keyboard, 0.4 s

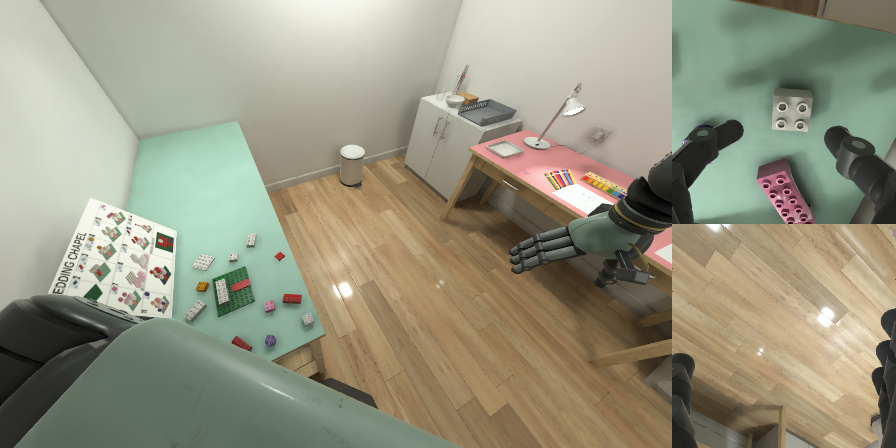R 448 400 226, 0 100 0, -94 0 34, 126, tips 0 -75 145, 23 74 147, 0 74 147, -23 74 147. L -573 747 46, 1 100 1, -86 1 -52, 58, tips 0 38 145, 23 -103 129, 0 -37 147, -23 -103 129. Base. Head 20 49. Camera 799, 0 75 66, 100 0 0

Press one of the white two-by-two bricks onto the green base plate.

L> a1 f1 s2
